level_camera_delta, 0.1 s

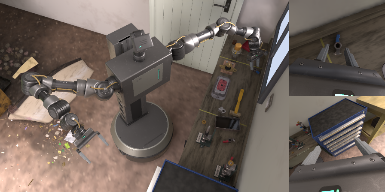R -278 1227 463, 64 53 -56, -69 6 -72, 110. L 774 1523 1230, 22 91 -36, -85 0 -53, 49. Base. Camera 1560, -3 84 54, 100 4 0

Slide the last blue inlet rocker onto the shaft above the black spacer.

R500500500 L505513492500500500500 B500500500
